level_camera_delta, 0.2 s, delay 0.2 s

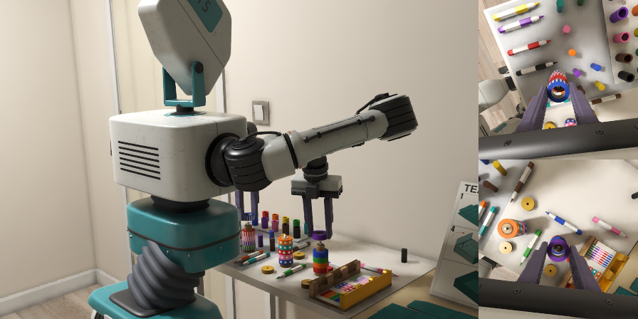R 201 495 1396, 7 98 16, 90 0 -43, 41. L 6 497 1592, 0 100 0, 83 0 56, 41. Base. Camera 618, -1 20 98, 100 4 0

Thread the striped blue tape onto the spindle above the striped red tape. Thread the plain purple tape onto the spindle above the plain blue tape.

R502528500500500500496 L499529500500498499497 B500500500
